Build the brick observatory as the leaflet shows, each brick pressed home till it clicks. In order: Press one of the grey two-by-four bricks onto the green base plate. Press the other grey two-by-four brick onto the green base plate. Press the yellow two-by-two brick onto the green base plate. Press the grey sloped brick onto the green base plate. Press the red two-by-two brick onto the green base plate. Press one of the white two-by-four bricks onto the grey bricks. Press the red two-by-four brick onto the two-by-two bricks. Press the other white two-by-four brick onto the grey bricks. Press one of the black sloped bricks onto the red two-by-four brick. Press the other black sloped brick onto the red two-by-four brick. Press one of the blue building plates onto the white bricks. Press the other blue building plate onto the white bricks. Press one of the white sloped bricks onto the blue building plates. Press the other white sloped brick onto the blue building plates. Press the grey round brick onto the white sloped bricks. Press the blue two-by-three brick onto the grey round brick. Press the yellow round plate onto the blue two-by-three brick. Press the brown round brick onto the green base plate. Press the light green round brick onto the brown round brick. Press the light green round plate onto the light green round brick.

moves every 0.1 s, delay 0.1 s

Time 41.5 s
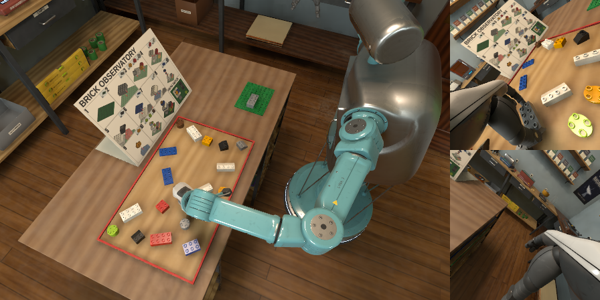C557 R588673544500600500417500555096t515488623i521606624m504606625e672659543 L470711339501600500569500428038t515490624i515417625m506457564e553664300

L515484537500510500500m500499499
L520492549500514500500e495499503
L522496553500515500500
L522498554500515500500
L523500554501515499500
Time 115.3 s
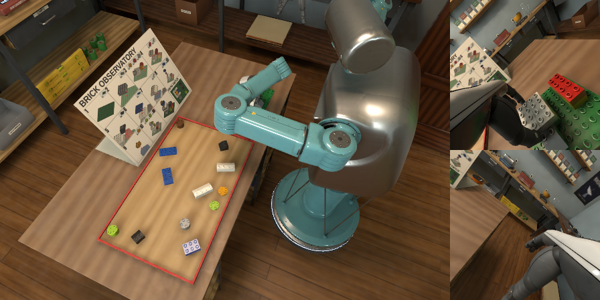C557 R571673535500600500418500558096t515488623i521606624m504606625e655659532 L524713454500600501591501459039t515491624i515419625m506455563e503659384

hold
L500506499t501477497i502522497
L500500500498500499500t500492500i500507500
L500500500t500501500i500499500e501495502
Lt500501500i500499500
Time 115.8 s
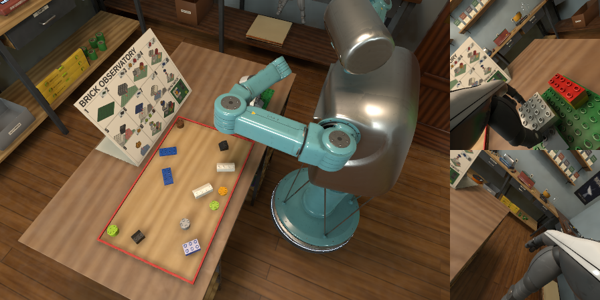C557 R571673535500600500418500558096t515488623i521606624m504606625e654659532 L524713454500600500591500459040t515492624i515419625m506455563e503658385

L501500499t500501500i500498500
L500497500t500502500i500498500
L500491500t500505500i500494500m500500502
L498486498500499500500t500496500i500503500m500501512
L492486487500497500500t499489500i499506500
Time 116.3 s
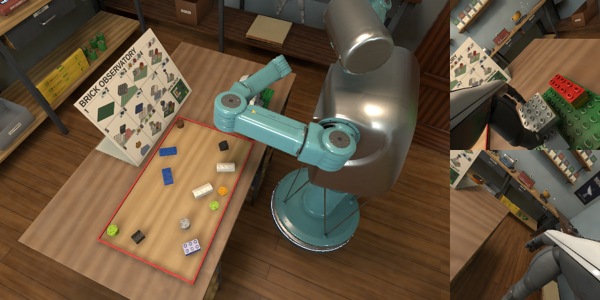C557 R571673535500600500418500558096t515488623i521606624m504606625e654659532 L524710454500600500591499459047t516496624i515413625m506455564e503656385

L483490474500494500500t500487500i500511500
L476494462500490500500t500490500i500505500
L472498456499488500500t500497500i500505500e489497458
L471500454499488500500t500498500e491497455
L470500454500488500500t500502500i500501500e494499453
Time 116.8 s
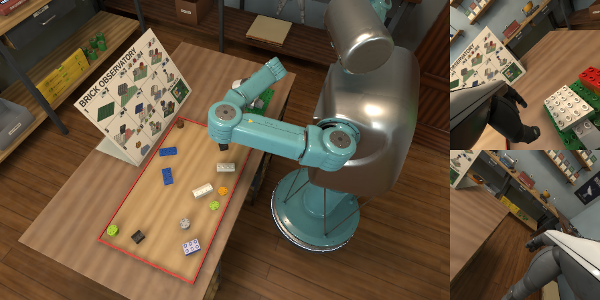C557 R571673535500600500418500558096t515488623i521606624m504606625e655659532 L513706437500600499596499473028t515483624i515424625m506456575e497654366

L470500454500488500500t500490499i501510499m500500498e496501450
L470500454499488500500t500499500i500501500m500500499e500500451
L470500454499488500500t500494499i500505499e504500453
L470500454499488500500t500503501i500496501m500500501e506501451
L471501453499488500500t500502500e509502452
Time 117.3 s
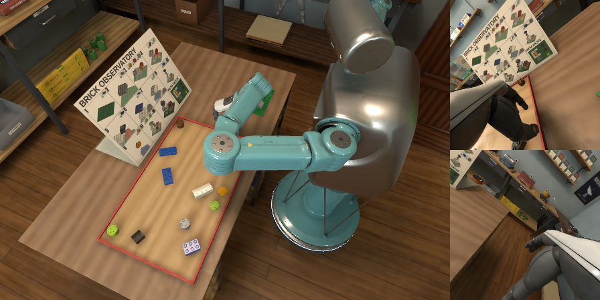C557 R571673535500600500418500558096t515488623i521606624m504606625e655659532 L497706413501600500600499494021t515478624i515429625m506456573e498654340

L471501453499488500500e513502454
L471500454500488500500t500501500e516502457
L470500454500488500500e517503461
L470501454499488500500e518503462
L470500454500488500500e519502468
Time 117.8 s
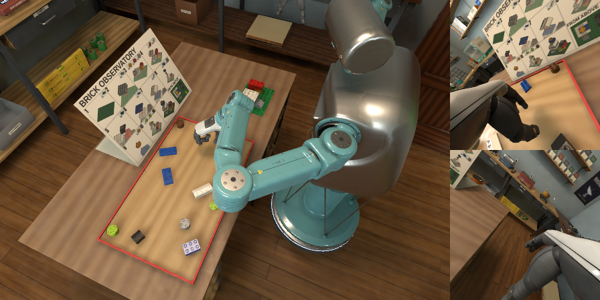C557 R571673535500600500418500558096t515488623i521606624m504606625e655659532 L481707389501600500599499516025t515481624i516426626m506456574e506656317

L471499454500488501500e519501471
L470500454500488501500
L470500454499488500500
L471500453499488500500
L471500453500488501500
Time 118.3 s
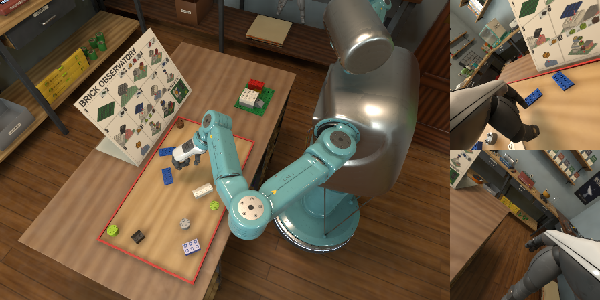C557 R571673535500600500418500558096t515488623i521606624m504606625e654659532 L465706364502600500593499537025t515481624i516426626m506456574e515657304

L470500454500489501500
L470500454500489500500
L470500454500488500500e506498494
L470500454499488501500e503497497
L470500454499488501500
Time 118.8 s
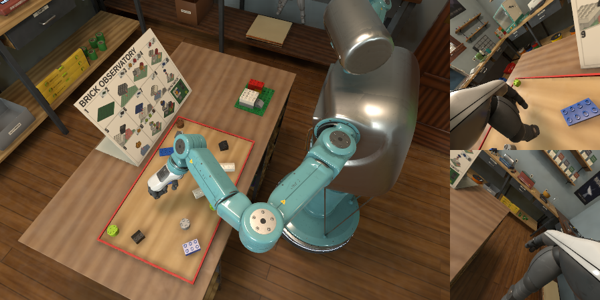C557 R571673535500600500418500558096t515488623i521606624m504606625e654660532 L449707340502600500583498556025t515481624i516426626m506456574e519657300

L471500454500488501500
L472501455500488501500
L475504461499490501500
L480506470499492500500
L488508482
